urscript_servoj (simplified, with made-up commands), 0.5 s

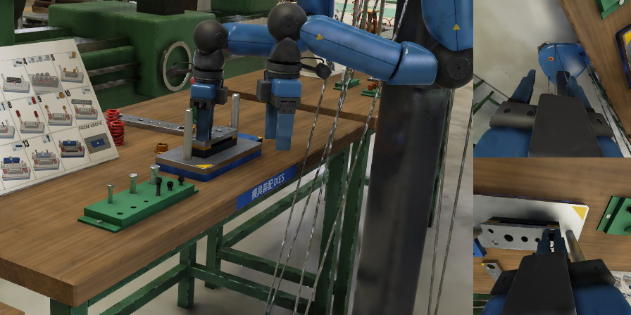R joints -17 -14 110 -1 -96 -128, 338 -140 85, 0 -1 -100, 58 81 0, 12. L joints -21 -21 127 0 -107 13, 285 135 154, 0 0 -100, -14 -99 0, 65. Torso joints 831. Base. Camera 863 1323 529, -37 -88 -30, -93 36 7
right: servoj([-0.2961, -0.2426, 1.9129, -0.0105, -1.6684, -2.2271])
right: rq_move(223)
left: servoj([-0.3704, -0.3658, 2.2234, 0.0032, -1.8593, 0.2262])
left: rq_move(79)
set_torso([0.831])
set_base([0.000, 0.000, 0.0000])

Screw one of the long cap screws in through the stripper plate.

right: servoj([-0.2990, -0.2418, 1.9112, -0.0093, -1.6688, -1.0373])
right: rq_move(254)
left: servoj([-0.3691, -0.3664, 2.2239, 0.0035, -1.8589, 0.2249])
set_base([0.000, 0.000, -0.0001])
